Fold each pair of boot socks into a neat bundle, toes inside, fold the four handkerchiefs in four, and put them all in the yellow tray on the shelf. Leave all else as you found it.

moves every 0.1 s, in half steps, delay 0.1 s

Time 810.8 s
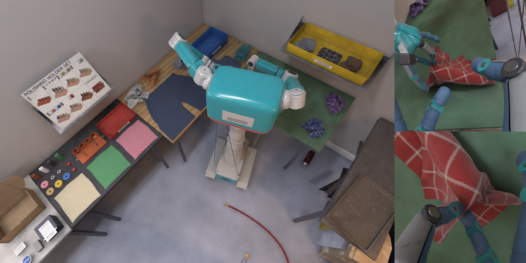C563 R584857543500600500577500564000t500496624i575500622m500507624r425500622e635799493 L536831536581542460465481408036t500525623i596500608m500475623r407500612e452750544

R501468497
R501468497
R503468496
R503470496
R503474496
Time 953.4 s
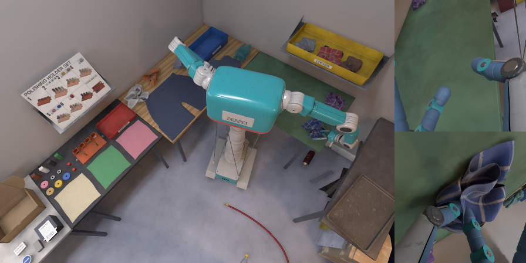C563 R708880429463564567469423556000t500495625i596500609m500507628r408500612e691783396 L539838530584543468473481405036t500525623i595500610m500475623r403500608e450759543

Rt500515491m500474486r502500502
Ri495500504m500475486r504500503
Ri495500504r505500504
Ri495500504r505500504
Ri494500504r504500503
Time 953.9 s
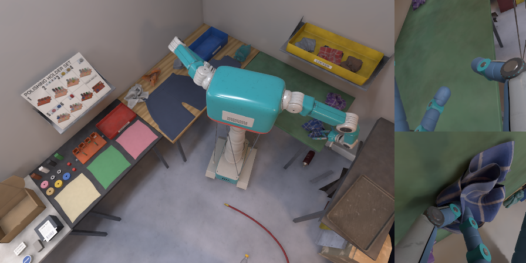C563 R708880429463564567469423556000t500496624i589500614m500505627r412500615e691783396 L539838530584543468473481405036t500525623i595500610m500475623r403500608e450759543

R499494498i494500504
R501488497i494500504
R501480497498498501500i495500503
R500472496
R500466496
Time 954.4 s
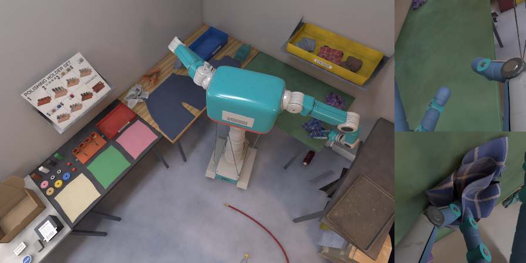C563 R708877428462564567469424557000t500496624i581500620m500505627r415500617e692780396 L539838530584543468473481405036t500525623i595500610m500475623r403500608e450759543

R501460497496500497500i498500501
R498458501493500495500
R497456504487500493500
R494456505485500492500
R492456506484500490500i499500500
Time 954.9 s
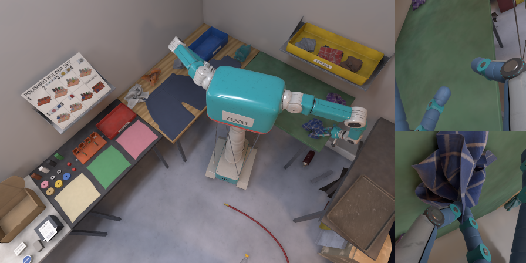C563 R708868428465569563467428561000t500496624i579500621m500505627r415500617e693767395 L539838530584543468473481405036t500525623i595500610m500475623r403500608e450759543

R489458510484500490500
R490460512485498492500i499500500
R490466512488498495500i497500501
R491474509491500496500
R495482507494500496500
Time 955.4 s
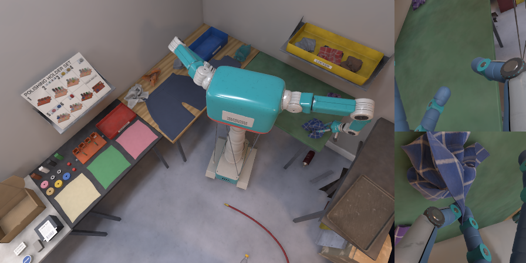C563 R706858431470580551461441570000t500497624i576500621m500505627r415500617e692749396 L539838530585543468473481405036t500525623i595500610m500475623r403500608e450759543

R497488504
hold
R500498500500500500500
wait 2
R497498499499502498500
R496496500496504497500
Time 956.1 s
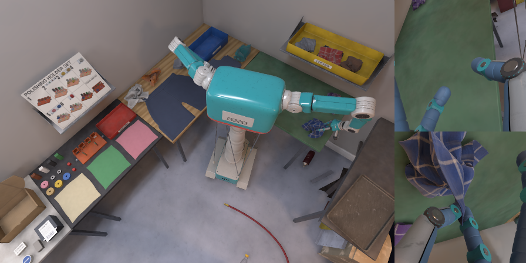C563 R705856432471582550460443572000t500497624i575500622m500505627r415500617e692746397 L539838530584543468473481405036t500525623i595500610m500475623r403500608e450759543

R491494504493506495500
R488492508491508491500
R481490512487510488500
R479488515485512488500
R474486520482514487500
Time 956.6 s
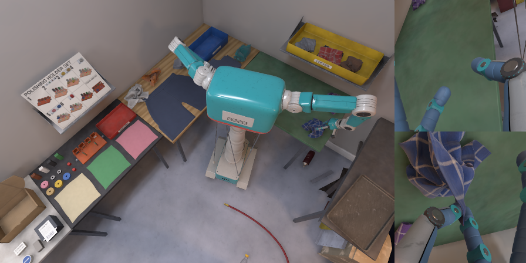C563 R703855434480587545462451578000t500498624i575500622m500505627r415500617e690741397 L539838530584543468473481405036t500525623i595500610m500475623r403500608e450759543

R474486520482514487500
R476486519484514486500
R479486515487512487500
R479484517487512488500
R479484520487512488500
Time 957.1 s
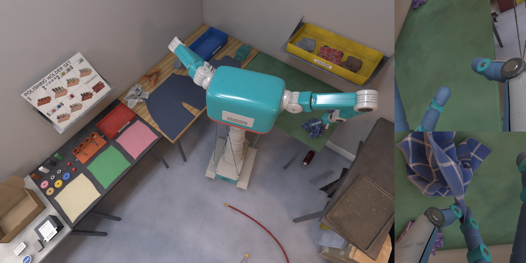C563 R697852439496594533467468589000t500498623i575500622m500506628r415500617e688733399 L539838530584543468473481405036t500525623i595500610m500475623r403500608e450759543

R475486522487512488500
R471486523487512491500
R470484524485512492500
R467480528487508496500
R467478532489504501500m500474485
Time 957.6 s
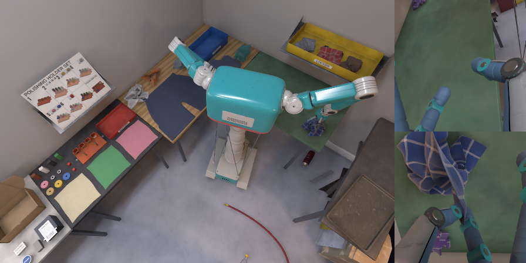C563 R690849444509597521475482595000t500499623i575500622m500506628r415500618e688726415 L539838530584543468473481405036t500525623i595500610m500475623r403500608e450759543

R470478533491504504500
R468478534492504506500
R465478538491504504500e472476565
R465476542491504504500e469478558
R469476540493504504500e477482534
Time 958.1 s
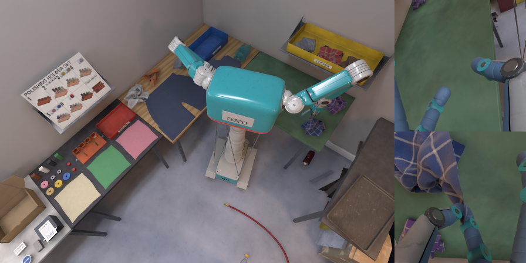C563 R681843454506599511479490597000t500499623i575500622m500506628r415500618e682719434 L539838530584543468473481405036t500525623i595500610m500475623r403500608e450759543

R471478537495504503500e488488511
R472478534495504503500e496494500
R471476539493504504500e497496504
R466474544491504504500e498498505
R469478540494502505500e501504502
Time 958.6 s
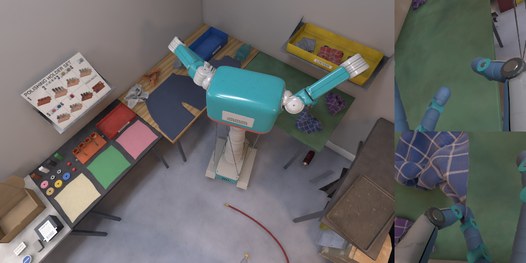C563 R673838463504600506482495598000t500499623i575500622m500506628r415500618e678716439 L539838530584543468473481405036t500525623i595500610m500475623r403500608e450759543

R475482530496502504500e505508497
R483486520496502502500e509510496
R490492512496502502500e509508496
R496496504e504506498
R498496501e502502499
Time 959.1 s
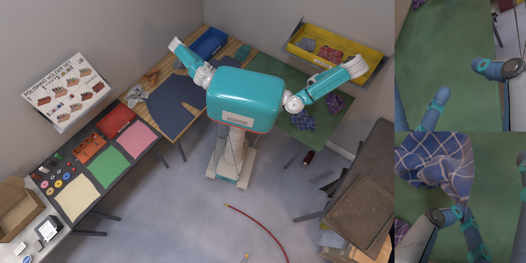C563 R666834472500600500485500599000t500499623i575500622m500506628r415500618e679717438 L539838530584543468473481405036t500525623i595500610m500475623r403500608e450759543

hold
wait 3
R502498499
hold
hold
hold
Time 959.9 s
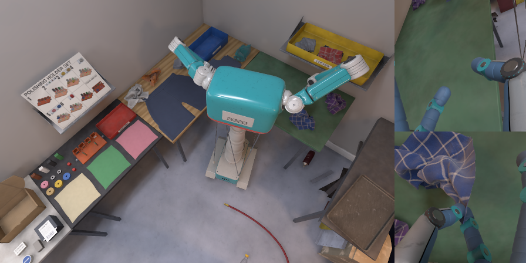C563 R666834473500600500485500599000t500499623i575500622m500506628r415500618e680718438 L539838530584543468473481405036t500525623i595500610m500475623r403500608e450759543

R501494497e504502491
R501488497e511504477
R503476496e516508456
R504464496e520512438
R505452493e522516424
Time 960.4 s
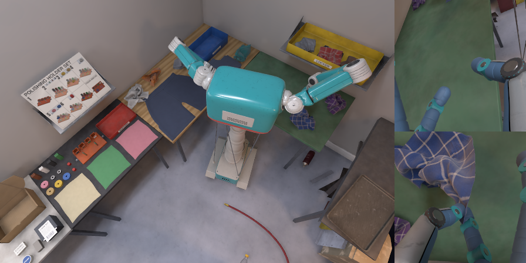C563 R667830472500600500485500599000t500499623i575500622m500506628r415500618e682719433 L539838530584543468473481405036t500525623i595500610m500475623r403500608e450759543

R507444492e517514422
R509440491
R509440491
R507442492e509522437
R507444492e499510453
